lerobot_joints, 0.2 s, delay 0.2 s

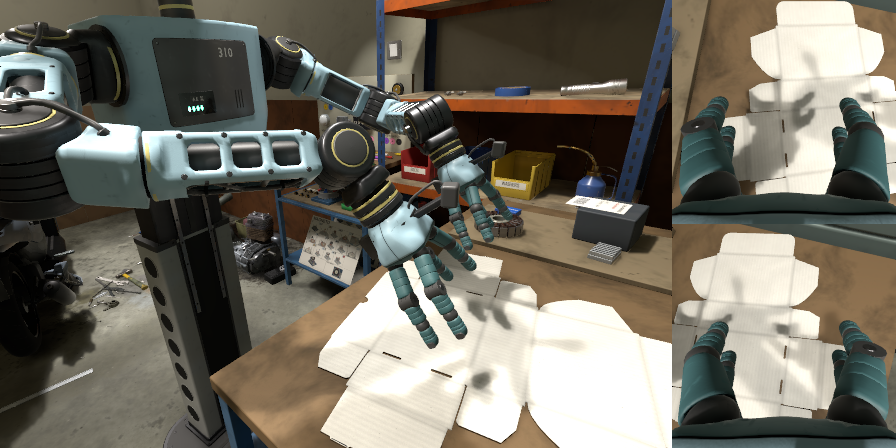R joints 69 30 -84 89 -136 58 -33, 619 -65 990, 59 19 -79, 22 -97 -7, 112, tips 19 -66 131, 19 66 131, -19 66 131, -19 -66 131. L joints 51 41 -60 99 -142 70 -37, 600 174 989, 57 -6 -82, 0 -100 7, 112, tips 19 66 131, 19 -66 131, -19 -66 131, -19 66 131. Torso joints 797. Base. Camera 742 -449 1257, -56 73 -39, 80 59 -6
{"right_j1.pos": 69.3, "right_j2.pos": 30.4, "right_j3.pos": -84.1, "right_j4.pos": 89.1, "right_j5.pos": -136.2, "right_j6.pos": 57.5, "right_j7.pos": -33.5, "right_grip.pos": 100, "right_thumb_x.pos": 18.6, "right_thumb_y.pos": -66.0, "right_thumb_z.pos": 131.1, "right_index_x.pos": 18.6, "right_index_y.pos": 65.8, "right_index_z.pos": 131.2, "right_middle_x.pos": -18.6, "right_middle_y.pos": 65.7, "right_middle_z.pos": 131.2, "right_ring_x.pos": -18.6, "right_ring_y.pos": -65.8, "right_ring_z.pos": 131.2, "left_j1.pos": 50.8, "left_j2.pos": 41.3, "left_j3.pos": -60.3, "left_j4.pos": 98.8, "left_j5.pos": -142.2, "left_j6.pos": 69.7, "left_j7.pos": -37.1, "left_grip.pos": 100, "left_thumb_x.pos": 18.5, "left_thumb_y.pos": 66.1, "left_thumb_z.pos": 131.1, "left_index_x.pos": 18.6, "left_index_y.pos": -66.1, "left_index_z.pos": 131.0, "left_middle_x.pos": -18.6, "left_middle_y.pos": -66.1, "left_middle_z.pos": 131.0, "left_ring_x.pos": -18.6, "left_ring_y.pos": 66.1, "left_ring_z.pos": 131.0, "t1.pos": 796.7, "forward.pos": 0.0, "left.pos": 0.0, "turn_left.pos": 0.0}

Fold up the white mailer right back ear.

{"right_j1.pos": 65.2, "right_j2.pos": 21.2, "right_j3.pos": -85.6, "right_j4.pos": 66.4, "right_j5.pos": -134.6, "right_j6.pos": 44.6, "right_j7.pos": -42.0, "right_grip.pos": 100, "right_thumb_x.pos": 18.6, "right_thumb_y.pos": -65.8, "right_thumb_z.pos": 131.2, "right_index_x.pos": 18.6, "right_index_y.pos": 65.7, "right_index_z.pos": 131.2, "right_middle_x.pos": -18.6, "right_middle_y.pos": 65.7, "right_middle_z.pos": 131.2, "right_ring_x.pos": -18.6, "right_ring_y.pos": -65.7, "right_ring_z.pos": 131.2, "left_j1.pos": 49.7, "left_j2.pos": 34.2, "left_j3.pos": -62.6, "left_j4.pos": 79.2, "left_j5.pos": -143.4, "left_j6.pos": 56.8, "left_j7.pos": -43.7, "left_grip.pos": 100, "left_thumb_x.pos": 18.5, "left_thumb_y.pos": 66.1, "left_thumb_z.pos": 131.1, "left_index_x.pos": 18.6, "left_index_y.pos": -66.1, "left_index_z.pos": 131.0, "left_middle_x.pos": -18.6, "left_middle_y.pos": -66.1, "left_middle_z.pos": 131.0, "left_ring_x.pos": -18.6, "left_ring_y.pos": 66.1, "left_ring_z.pos": 131.0, "t1.pos": 796.7, "forward.pos": 0.0, "left.pos": 0.0, "turn_left.pos": 0.0}
